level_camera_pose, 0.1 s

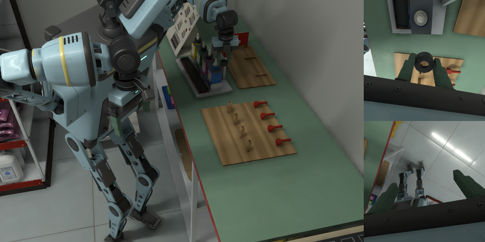R -140 662 747, 0 100 0, -56 0 -83, 110. L 187 889 1398, 1 100 1, 99 -1 10, 35. Base. Camera 1091, 0 67 75, 100 0 0
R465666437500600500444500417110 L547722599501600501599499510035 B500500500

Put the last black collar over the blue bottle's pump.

L542721611500600500593500538025
